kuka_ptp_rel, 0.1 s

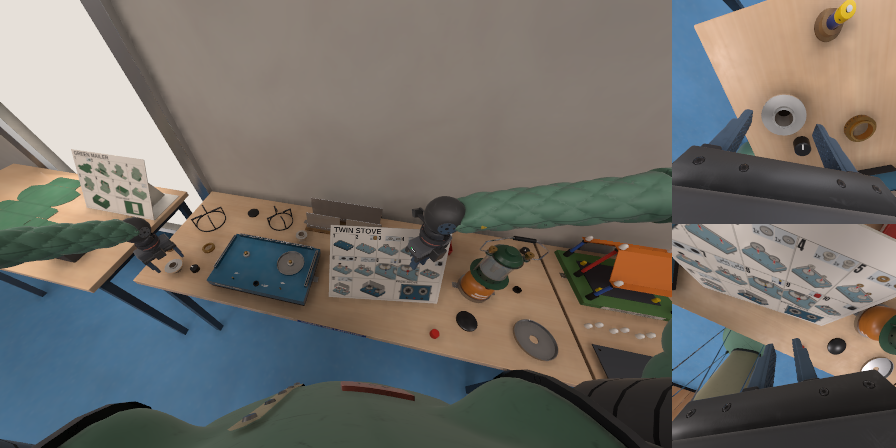R joints 96 66 -122 140 -110 71 52, 476 -274 278, 1 1 -100, 40 -91 -1, 24. L joints 81 68 -122 86 89 -49 -115, 673 646 61, 1 -1 -100, 72 -69 1, 84. Torso joints 884. Base. Head -4 49. Camera 141 -3 860, 65 -5 -75, -7 -100 0

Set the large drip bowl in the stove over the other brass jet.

R: PTP_REL {A1 -0.57, A2 3.99, A3 -0.56, A4 0.40, A5 -1.31, A6 0.17, A7 -2.55}
L: PTP_REL {A1 -0.03, A2 -0.02, A3 0.01, A4 -0.05, A5 0.04, A6 0.01, A7 -0.04}
